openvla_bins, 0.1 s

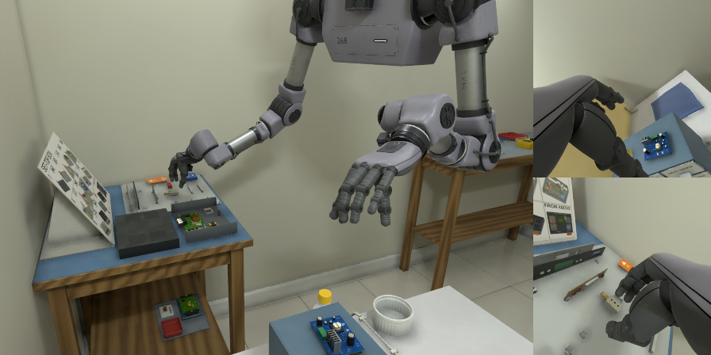R -327 14 1389, -22 89 39, -63 -44 64, 37, tips 15 21 124, 23 73 126, 5 73 125, -11 40 66, -27 38 59. L 161 65 623, -19 98 1, 79 15 59, 96, tips 15 12 123, 26 -105 124, 5 -106 125, -16 -106 122, -40 -102 103. Base. Camera 566, 1 -94 -34

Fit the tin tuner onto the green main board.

125 127 135 125 143 126 99 128 128 128 128 128 128 128 128 128 128 128 128 128 128 128 128 128 128 128 128 128 255 128 128 128 128 128 128 128 128 128 128 128 128 128 128 128 128 128 128
